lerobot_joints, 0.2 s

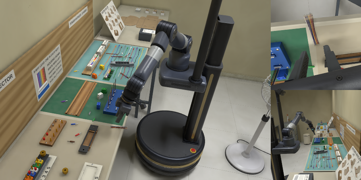R joints -69 65 51 -20 55 68, 345 587 70, 32 7 -94, -21 98 1, 34. Torso joints 516. Base. Camera 165 1489 922, 9 -80 -59, -98 -17 8
{"j1.pos": -69.5, "j2.pos": 64.8, "j3.pos": 50.6, "j4.pos": -19.6, "j5.pos": 55.1, "j6.pos": 67.6, "grip.pos": 31, "t1.pos": 516.5, "forward.pos": 0.0, "left.pos": 0.0, "turn_left.pos": 0.0}

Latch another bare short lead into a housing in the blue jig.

{"j1.pos": -68.6, "j2.pos": 67.3, "j3.pos": 48.7, "j4.pos": -20.3, "j5.pos": 54.3, "j6.pos": 67.6, "grip.pos": 26, "t1.pos": 516.4, "forward.pos": 0.0, "left.pos": -0.1, "turn_left.pos": 0.0}
